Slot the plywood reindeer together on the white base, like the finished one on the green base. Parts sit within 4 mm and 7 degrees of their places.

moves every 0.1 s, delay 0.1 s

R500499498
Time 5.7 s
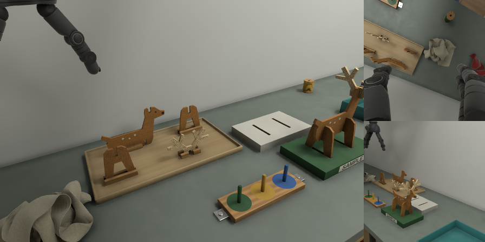C527 R439525352500600500433500426152t500408677i515590678m485590678e545417369

B499498500
B497493500
B495487500
R502498500 B492480500
B489474500
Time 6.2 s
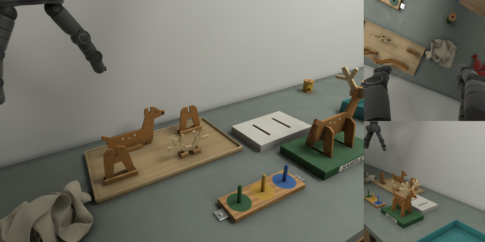C527 R441525353500600499433500426152t500408677i515590678m485590678e548417371

B487468500
B485463500
B483458501
R500499498 B481454500
B480451500
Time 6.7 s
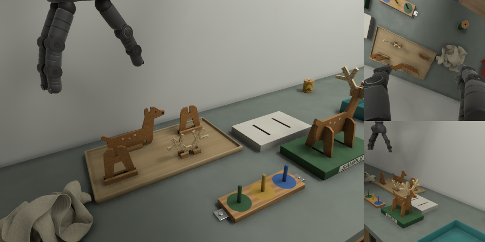C527 R462525363500600499433500426152t500408677i515590678m485590678e566417379

B479449500
B478447500
B478446500
B478447500
B479448500
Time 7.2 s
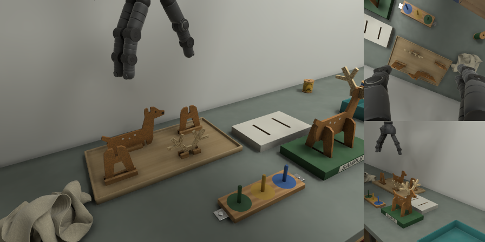C527 R490525376500600499433500426152t500408677i515590678m485590678e594417392

B479450500
B480453500
B482457500
B484461500
B486466500
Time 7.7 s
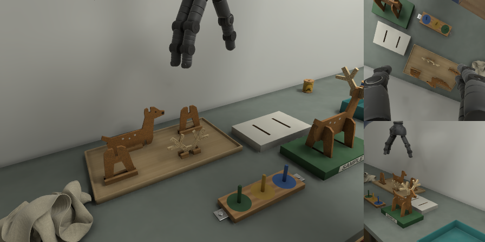C527 R516525388500600499433500426152t500408677i515590678m485590678e620417405

B489471500
B491477500
B493484500
B496491500
hold
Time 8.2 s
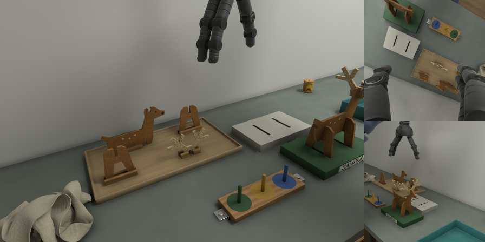C527 R528525394500600499433499426152t500408677i515590678m485590678e634417411

hold
hold
hold
R499501501t500501500i500499500m500499500
R495504504500498500500t500510500i500490500m500490500
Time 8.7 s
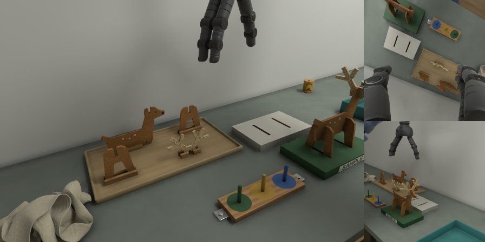C527 R528525394500600499433500426152t500408677i515590678m485590678e635417412

R489508507500494500500t500512500i500488500m500488500
R485511510500489500500t500511499i500489499m500489499
R483513512500482500500t500508499i500490499m500490499
R481515514500477501500t500506500i500489500m500489500e483505501
R480516517500474501500t500506500i500488500m500488500e481505501
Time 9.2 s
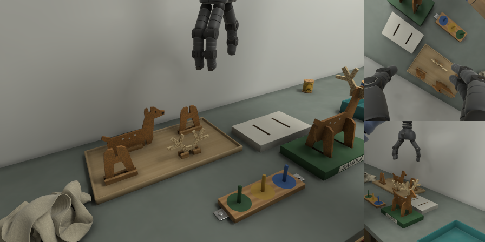C527 R521531400501600498451499413127t500424676i515573678m485573678e628420413

R478517517500472501500t500506500i500488500m500488500e478506501
R477518517500471501500t500507500i500488500m500488500e476507501
R478518517500471501500t500508500i500488500m500488500e477516506
R479520516500472501500t500509500i500488500m500488500e479523511
R481523515500472501500t500509500i500488500m500488500e478522509
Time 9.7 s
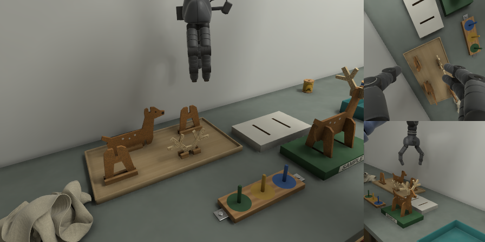C527 R508542410501600497503497400098t500434677i515555678m485555678e615424413

R485523512500474501500t500509500i500488500m500488500e481524510
R489522508500478501500t500509500i500488500m500488500e485524511
R493523505501484501500t500510500i500488500m500488500
R496522502501490500500t500511500i500489500m500489500
R498520500500495500500t500512500i500495500m500495500
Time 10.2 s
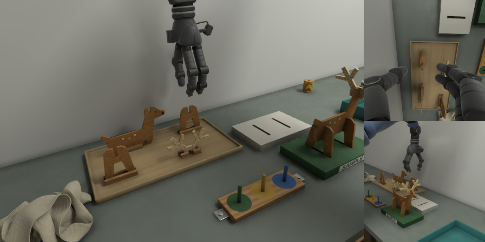C527 R502556416502600497542496410065t500449677i515537678m485537678e606434417

R499516499t500512500i500496500m500496500
R500511499t500512500
R500506499t500502500i500497500m500497500
Rt500507498i500492498m500492498
Rt500502500i500499500m500499500
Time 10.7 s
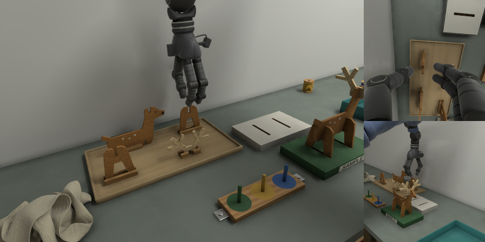C527 R501563416502600496545496411045t500463677i515530678m485530678e603439419

R500499498t500510498i500495499m500495499
Rt500501501i500503501m500503501
Rt500500501
Rt500498501
Ri500502500
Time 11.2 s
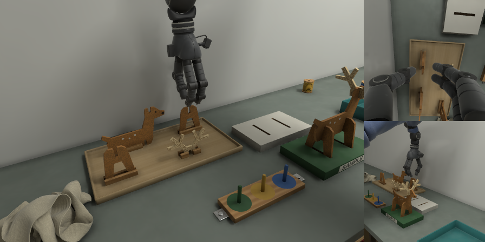C527 R501563416502600496545496411039t500468677i515529678m485529678e603439419

Rm500501500
hold
hold
R501497498
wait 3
R500501498t500509500i500492500m500492500
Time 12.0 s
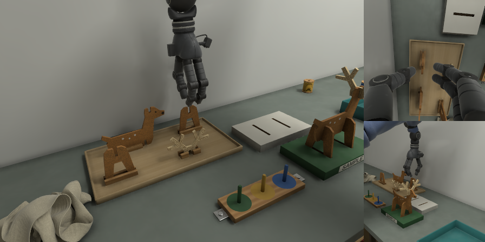C527 R501563416502600496545496411040t500468677i515530678m485530678e604439419

R500505498t500512500i500488500m500488500
R500510499t500502500i500499500m500498500e497515507
R500515499t500508497i500494498m500493498e498524511
R500519499t500502500i500499500m500499500e497524510
R500520499t500509498i500493499m500493499
